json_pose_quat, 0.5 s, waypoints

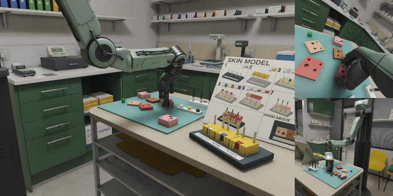R 634 -24 36, 0 0 -100, 67 74 0, 51, tips 20 21 149, 31 91 150, 8 91 150, -13 48 77. Base. Camera -218 -681 347, 71 65 -27, 67 -74 1
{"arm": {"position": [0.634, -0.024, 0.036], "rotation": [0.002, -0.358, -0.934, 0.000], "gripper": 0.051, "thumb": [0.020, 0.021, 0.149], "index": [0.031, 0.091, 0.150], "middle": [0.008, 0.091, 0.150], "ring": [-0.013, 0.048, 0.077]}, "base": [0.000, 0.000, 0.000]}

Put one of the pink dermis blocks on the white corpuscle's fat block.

{"arm": {"position": [0.611, -0.070, 0.078], "rotation": [0.001, -0.430, -0.903, 0.001], "gripper": 0.036, "thumb": [0.021, 0.040, 0.145], "index": [0.030, 0.080, 0.148], "middle": [0.008, 0.080, 0.147], "ring": [-0.013, 0.049, 0.071]}}
